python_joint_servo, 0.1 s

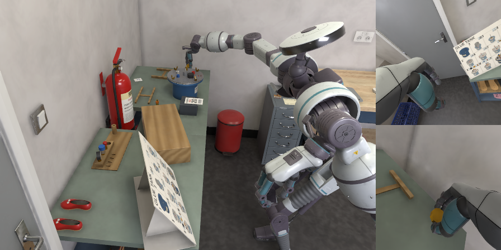R joints 111 86 -96 51 66 -55 61, 516 -1080 77, 0 -1 -100, 13 -99 1, 40, tips 21 27 153, 34 87 155, 9 87 154. L joints 7 68 73 127 79 -108 26, 417 593 383, 0 0 -100, -97 -26 0, 40, tips 21 -27 153, 30 -88 155, 6 -88 154. Torso joints 400. Base. Camera 721 1152 1006, -8 -83 -56, -100 7 3
right.servo_j([1.930, 1.500, -1.668, 0.898, 1.155, -0.963, 1.061])
right.gripper.move(0.040)
right.move_thumb(0.021, 0.027, 0.153)
right.move_index(0.034, 0.087, 0.155)
right.move_middle(0.009, 0.087, 0.154)
left.servo_j([0.114, 1.190, 1.273, 2.211, 1.378, -1.884, 0.445])
left.gripper.move(0.040)
left.move_thumb(0.021, -0.027, 0.153)
left.move_index(0.030, -0.088, 0.155)
left.move_middle(0.006, -0.088, 0.154)
torso.move(0.400)
base.move(0.000, 0.000, 0.000)

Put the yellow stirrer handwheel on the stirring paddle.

right.servo_j([1.971, 1.578, -1.610, 1.097, 1.071, -1.062, 1.095])
right.gripper.move(0.025)
right.move_thumb(0.022, 0.043, 0.150)
right.move_index(0.033, 0.078, 0.153)
right.move_middle(0.009, 0.079, 0.152)
left.servo_j([0.114, 1.190, 1.272, 2.211, 1.378, -1.883, 0.446])
left.gripper.move(0.041)
